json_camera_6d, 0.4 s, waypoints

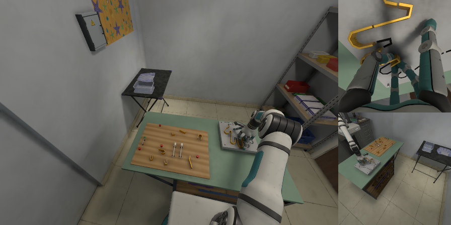R 583 207 975, 0 72 70, 100 0 0, 14, tips 0 -16 147, 94 -30 144, 7 12 146, -8 12 146, -89 -29 145. Base. Head 11 44. Camera 1714, 0 -72 -70
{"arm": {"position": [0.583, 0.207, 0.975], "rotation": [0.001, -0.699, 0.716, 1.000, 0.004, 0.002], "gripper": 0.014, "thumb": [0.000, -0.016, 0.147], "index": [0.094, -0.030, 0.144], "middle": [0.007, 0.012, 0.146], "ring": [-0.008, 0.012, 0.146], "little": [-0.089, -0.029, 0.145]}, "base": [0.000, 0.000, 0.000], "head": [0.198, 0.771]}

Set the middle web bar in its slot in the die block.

{"arm": {"position": [0.583, 0.206, 0.974], "rotation": [0.001, -0.699, 0.715, 1.000, 0.003, 0.001], "gripper": 0.016, "thumb": [0.000, -0.018, 0.146], "index": [0.096, -0.031, 0.143], "middle": [0.009, 0.013, 0.146], "ring": [-0.009, 0.012, 0.146], "little": [-0.089, -0.029, 0.145]}, "base": [0.000, 0.000, 0.000], "head": [0.198, 0.771]}
